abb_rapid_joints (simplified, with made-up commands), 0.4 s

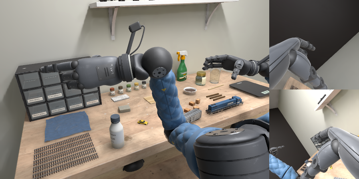R joints 48 28 -21 115 -81 49 -141, 473 -38 278, -36 92 -15, 86 39 33, 96, tips 17 -13 122, 29 106 124, 6 107 125, -18 107 121. L joints 66 -12 18 145 -72 -82 55, 367 501 371, 77 61 -19, 61 -79 -5, 71, tips 17 13 122, 29 -105 124, 6 -44 75, -13 -40 67. Torso joints 301. Camera -109 451 498, 89 -22 -39, -26 -96 -5
T_ROB_R: MoveAbsJ [47.6,28.1,-21.4,114.7,-80.8,49.3,-141.5], v10, fine, tool0;
T_ROB_R: g_MoveTo 96.0;
T_ROB_R: Set_thumb [16.8,-12.7,121.9];
T_ROB_R: Set_index [29.1,105.9,123.5];
T_ROB_R: Set_middle [5.6,107.0,124.6];
T_ROB_R: Set_ring [-18.0,106.8,121.1];
T_ROB_L: MoveAbsJ [65.7,-11.8,18.1,144.7,-71.7,-82.2,55.3], v10, fine, tool0;
T_ROB_L: g_MoveTo 70.8;
T_ROB_L: Set_thumb [16.8,12.9,121.8];
T_ROB_L: Set_index [29.0,-104.9,123.5];
T_ROB_L: Set_middle [5.6,-43.8,75.1];
T_ROB_L: Set_ring [-13.1,-40.4,66.9];
Set_torso [301.2];

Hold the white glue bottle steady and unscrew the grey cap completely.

T_ROB_R: MoveAbsJ [49.6,29.8,-21.5,118.0,-81.7,48.1,-138.1], v150, fine, tool0;
T_ROB_L: MoveAbsJ [67.5,-13.9,18.8,144.5,-72.9,-80.1,53.9], v150, fine, tool0;
T_ROB_L: Set_thumb [16.8,12.6,122.0];
T_ROB_L: Set_index [29.1,-104.9,123.5];
T_ROB_L: Set_middle [5.6,-43.8,75.0];
T_ROB_L: Set_ring [-12.9,-40.4,66.8];
Set_torso [258.7];
